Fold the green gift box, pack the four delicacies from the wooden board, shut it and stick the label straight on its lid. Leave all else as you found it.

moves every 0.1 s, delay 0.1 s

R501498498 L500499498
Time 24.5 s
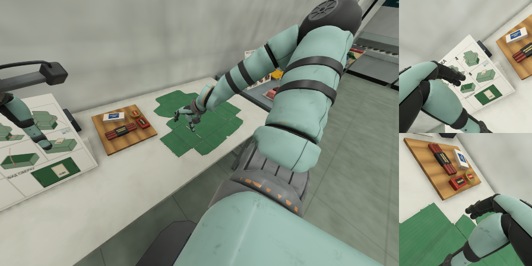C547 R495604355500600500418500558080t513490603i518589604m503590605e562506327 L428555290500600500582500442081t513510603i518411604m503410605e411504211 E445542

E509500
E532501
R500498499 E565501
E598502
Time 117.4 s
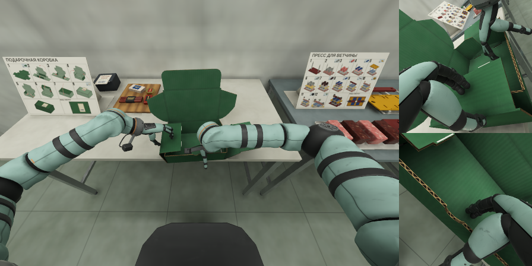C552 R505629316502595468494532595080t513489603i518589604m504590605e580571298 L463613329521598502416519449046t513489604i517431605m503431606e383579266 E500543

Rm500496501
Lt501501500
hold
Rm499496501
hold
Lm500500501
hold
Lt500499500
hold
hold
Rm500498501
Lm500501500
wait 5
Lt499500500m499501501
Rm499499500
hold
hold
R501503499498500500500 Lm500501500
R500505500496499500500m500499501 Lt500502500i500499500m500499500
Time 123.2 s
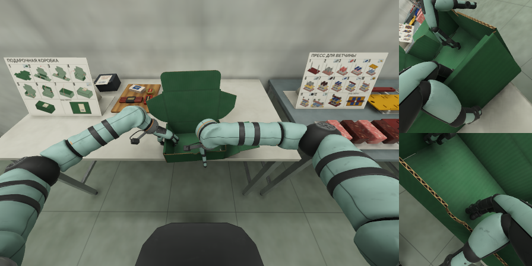C552 R504629318503594465494535594080t513489603i518589604m504588605e578571299 L463630335498600502400498493028t513476603i517436605m504434605e395582280 E500543

L496497500501500489500t500494498i500511498m500504499
L497497501501499488500t501493498i500512498m500504499
L497497501501499488500t501492498i500512497m500504499
Rm503521494 L498496500501500489500t501491498i500512498
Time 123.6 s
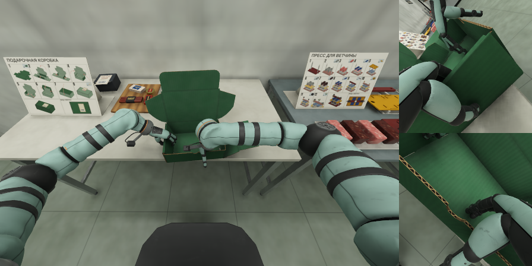C552 R504629318503594465494535594080t512489603i518589604m505590605e578571299 L463629334513599503401513492021t513473603i517440605m504438604e393585275 E500543

L498496500500500492500t501489497i500513497m500503500
Rm502520495 L499497501500500496500t501487496i500513497m500503500
Rm502519495 Lt502485495i500515496m500504499
Rm501519495 Lt502484495i499516496m500505499
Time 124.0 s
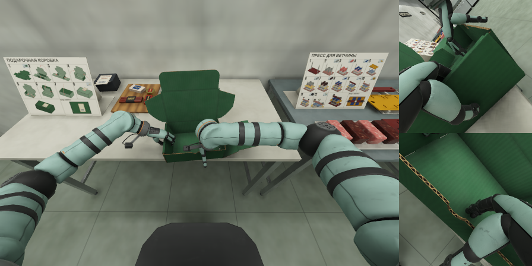C552 R504629318503594465493535594080t512489603i518589604m505591604e578571299 L462628334522597503403523493019t513472603i518441606m504440605e392588273 E500543

Rm501518496 Lt502483494
Rm501518496 Lt502481493i499517495m500505499
Rm501518496 Lt502480492i500518494m500506498
Lt502479491i500519494m500506498
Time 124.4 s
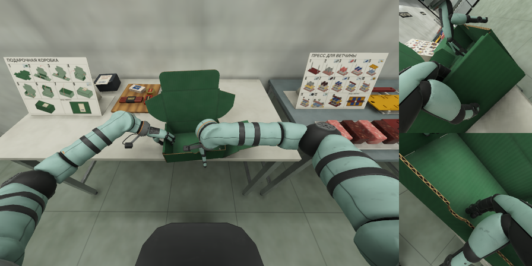C552 R504629318503594465493535594080t512489603i518589604m504591604e578571299 L463628334522597503403523493018t513472604i517442606m503441605e393588273 E500543

Rm500517497 Lt503478490i499519493m500506498
Lt503477490i499519493m500506498
Lt503476489i499519493
Rm500516497 Lt503475488i500519493
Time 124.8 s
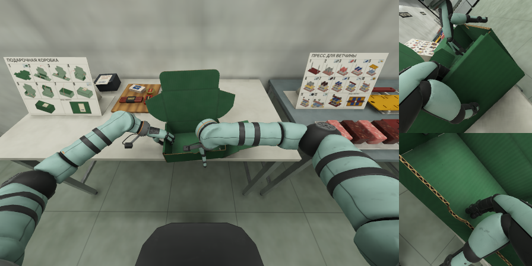C552 R504629318503594466493534594080t512489603i518589604m504591605e579571299 L462628334522597503403523493014t513471603i517445605m503444604e393588273 E500543

Lt503474488i500519493m500505499
hold
hold
Rm501516497
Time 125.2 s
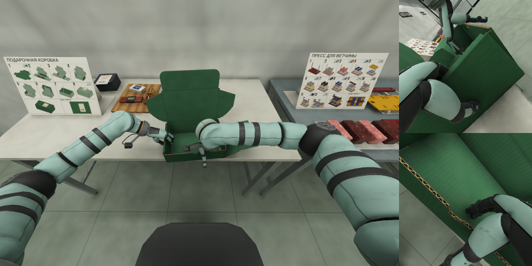C552 R504629318503594466493534594080t512489603i518589604m503590605e579571299 L462628334523597503403523493009t513469603i519449605m503447603e393588272 E500543

hold
hold
L506500500499500510500t502484494i499509497m500501500
L509501501498499519500t500497499i500501500
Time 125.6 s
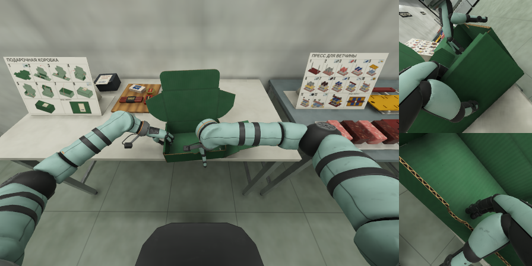C552 R505629318503594466493534594080t512489603i518589604m503590605e579571299 L462629334521598503402521492006t513468603i519451604m503448603e393588272 E500543

L508502502498499518500t500501500i500498500m500499500
L506502502499499511500t500498499i500498500
L502501501500499502500t500497499i500498500m500498500
Rm501515497 L499500500500500495500t500496499i500498500
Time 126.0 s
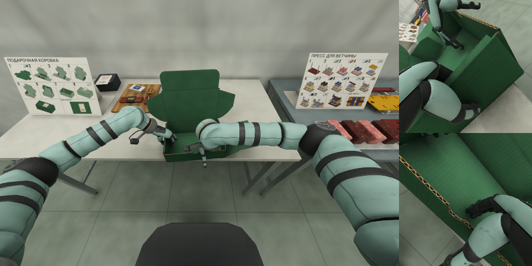C552 R504629318503594466493534594080t512489603i518589604m504591605e579571299 L463629335500600502400500491013t514474604i519450604m503448603e395582279 E500543

Rm501515497 L497499500500500492500t500497499
L497499500500500491500t499500500i499499501m500499502
Rm501515497 L498499500501500491500t499498500i499498501m500497502
L498498500501500493500t500491497i499504499m500500501
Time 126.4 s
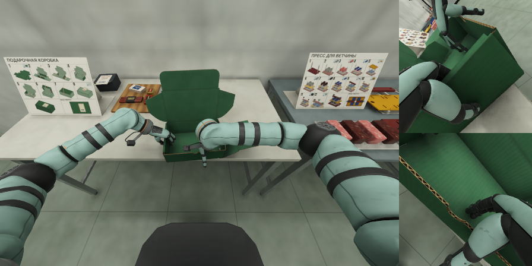C552 R504629318503594466493534594080t512489603i518589604m504590605e579571299 L462629335510599502401510491013t514473604i518448604m503446604e393584276 E500543

Rm500515497 L498498501500500495500t501482493i499511496m500505498
Rm500514497 L499499501500500496500t502481493i499512496m500506498
L500499500500500496500t503477489i499516493m500507497
L500498500
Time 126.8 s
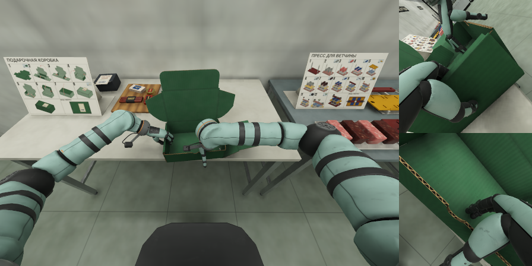C552 R504629318503594466493534594080t512489603i518589604m504590605e579571299 L462628335520598503402520491006t513467603i517449604m503448604e392586273 E500543

L500498501500500498500t503478489i500516493m501506497
Lm501506498
Li500517493
hold
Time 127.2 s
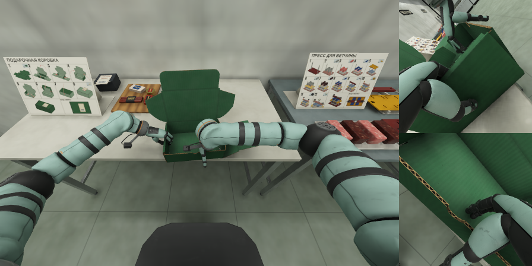C552 R504629318503594466493534594080t512489603i518589604m504590605e579571299 L461628335522597503403522491004t514466602i519450604m504449604e392587272 E500543

L501498500
hold
Lt501480491i496514494
L501502500500500501500t501483493i496512495m500504499
L501507500500501503500t501485494i497511496m500503499
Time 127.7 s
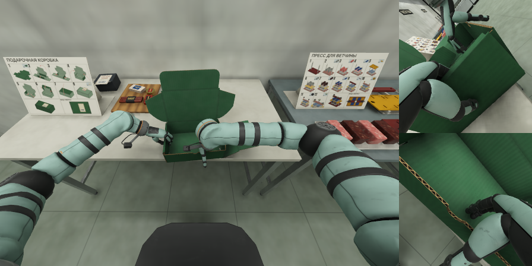C552 R504629318503594466493534594080t512489603i518589604m504590605e579571299 L462628335522598504403522491004t514466603i519450605m504449604e392587272 E500543

L502510500499501505500t501487495i499510496
Rm500513497 L502514501499500505500t501489496i499509497m500502499
Rm500512498 L502516501i499508497
L501514501t501490496
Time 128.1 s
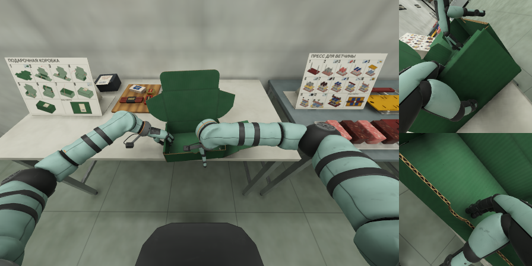C551 R504629319503594466493534594080t512489603i518589604m503592604e579572300 L462631336517599504402517491005t513466603i518450605m504449604e393587274 E500543

Rm501511498 L501512501499500501500i500507497
L501514501t501491497i500507498
Rm501510499 L501515501
R502507498 L501517500
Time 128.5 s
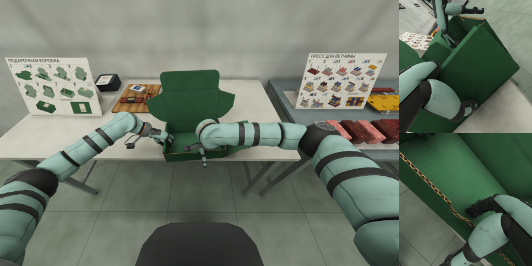C551 R504629319503594466493534594080t512489603i518589604m504592604e578572300 L462632336516599504402517491005t513467603i518450604m504449604e393588275 E500543

R502491494497498500500m500509500 Lt501491497m500501500
R503472490499496500500m500507500
R506454487498492500500m500495501
R511449484497486500500t500501500i500499500m500489501 Li499506498
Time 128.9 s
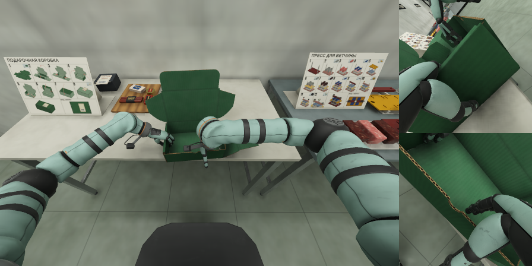C552 R505621314504594466489534593080t512489603i518589604m504601604e580568300 L462632335517599504402517491005t514467603i518450605m504449604e393588274 E500543

R522460485499479504500m500490501
R533476488502473509500t500502501i500498501m500493501
R540492492504470513500e561522460
R543502495506469516500t500502501i500497501m499496500
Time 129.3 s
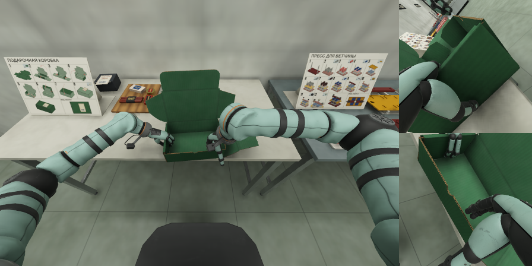C552 R516606308506595470455530584080t512491604i518588604m504589605e595560296 L462632335517599504402517491005t513467603i517450605m504449604e393588274 E500543

R544506496507469517500
R544509496508471518500t500503501i500498501m500499500
R545516495506484523500t500503501
R545523494503498529500t500507502i500496501m500499500e536513422
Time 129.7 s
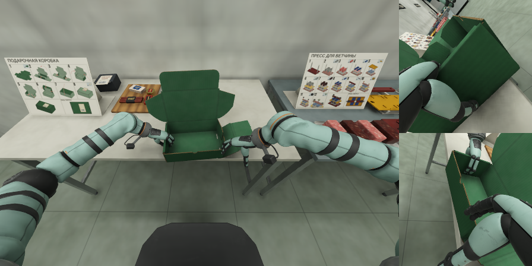C552 R534610306490597480419504559080t513493604i518585605m503586605e619569271 L461632335517599504402517491005t513467603i517450605m504449604e393588274 E500543

R543528494501509531500t500503500i500497500m500496500e523520423
R540530495498516530500t500502500i500499500m500499500e509530429
R536528498493521528500t500498499i500501499m500499500
R532526502488523525500t500502499i500497499m500495499
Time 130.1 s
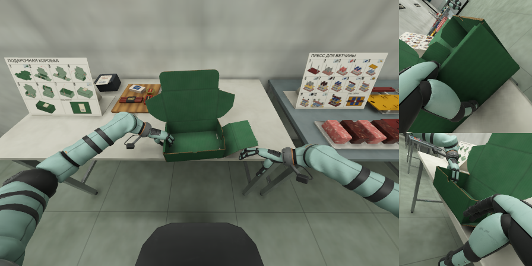C552 R550620303446583485436470571073t513498605i518582606m503584605e629578239 L461631335516599504402517491005t513467603i517450605m504449604e393588274 E500543

R527523506483523521500m500496500
R521519512479522517500t500504500i500496500m500495500
R512513527478519514500t500501500m500498500
R504508542480516511500t500506501i500495501m500497500
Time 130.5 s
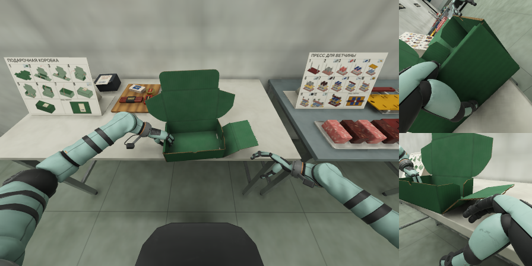C552 R560628308420559490472478594066t513500605i518578605m504579605e625589225 L461631336516599504402517491005t513467603i517450605m504449604e393588274 E500543

R496503551483512508500t500503500i500497500m500497500
R489499553486508505500t500504500m500499500
R481496543491504505500t500499499m500498500e490499542
R475494530496502505500t500502500i500498500m500498500
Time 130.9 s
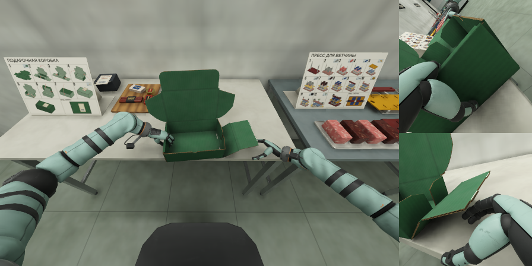C552 R557629328412546490488499599059t513504605i518575605m504577605e623590242 L461632335516599503402517491005t513467603i517450605m504449604e393588274 E500543

R472494522499501506500t500499500i500501500m500499500 L500516500
R473495518500500506500i500501500
R483496511
hold
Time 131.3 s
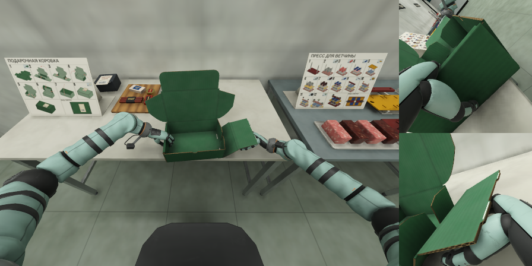C552 R546626337408537490489500599059t513504605i518575605m504576605e616594253 L461632336516599504402517491005t513467603i517450605m504449604e393588274 E500543

hold
hold
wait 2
R500501503
hold
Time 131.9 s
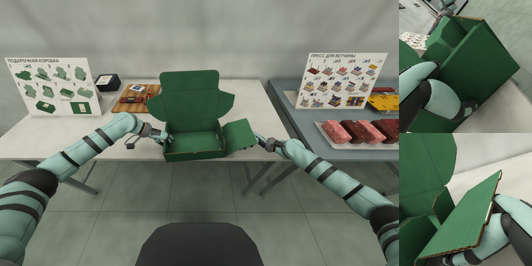C552 R546626337408538490489500599059t513504605i518575605m504576605e616594254 L461632336516599504402517491005t513467603i517450605m504449604e393588274 E500543

hold
hold
R493493506510495497500t500499500i500501500m500501500 L500514500t500495499i500503499
R487485510520490494500t500498500i500502500m500502500 L500512500t500501500i500501500m500501500
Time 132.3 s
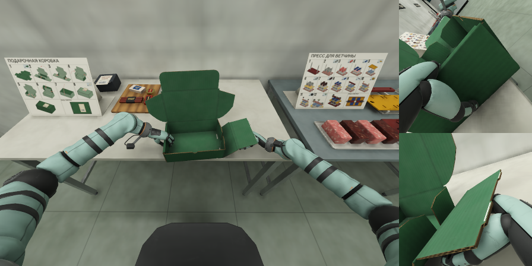C552 R545626338408539490488498599059t513504605i518575605m504576605e616594254 L461632336516599504402517491005t513467603i517450605m504449604e393588274 E500543

R485483511524489493500 Li500499500m500499500
R484482510524489493500t500498500 Lt500501500i500498500m500498500
R483482507523490493500i500501500 Lt500501500i500497500m500497500
R483481506521492493500e492501511 Lt500501500m500498500
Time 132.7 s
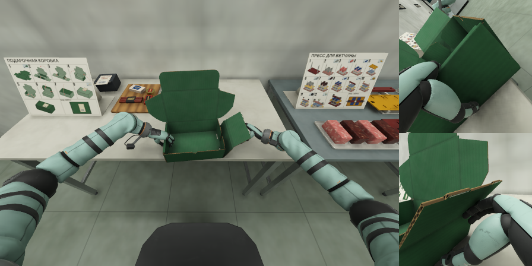C552 R539619341415552491470466589063t513502605i518577605m504577605e610598257 L462632335517599504402517491009t513470603i517449605m504448604e393588273 E500543

R482479504518495495500e495499508
R480480501516497496500t500499500i500503500m500501500
R479487499517494492500
R479495498518491488500i501503500m500501500
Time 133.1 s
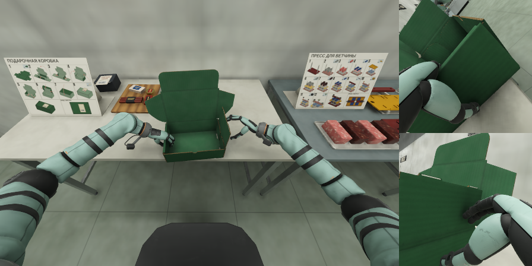C552 R531611343420560500460446574064t513501605i517577606m504578605e607599261 L462632335517598504402517491012t513471603i517447605m504446604e393588273 E500543

R480501498518489485500i501502500
R482506498516487482500t500501500i501499500m500499500
R485510498513487480500t500506500i500496500m500497500
R488512498511488479500t501515500i500490501m500494500
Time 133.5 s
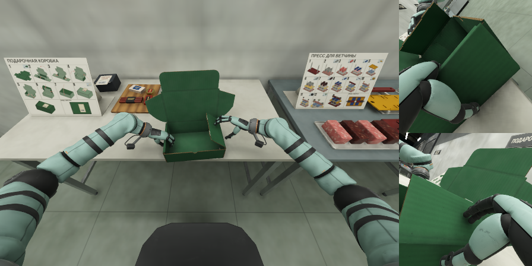C552 R524612342434575505438441552066t513500605i517580605m504578605e604597267 L462632335517599503402517491012t513471603i517447605m504446604e393588273 E500543

R492511499508489483500t501524498i500484500m500490499
R495509500505491487500t501524497i500483499m500488499
R497507500504493489500t499494499i500502499m500497500
R496507501503494490500t499493500i500504499m500499501
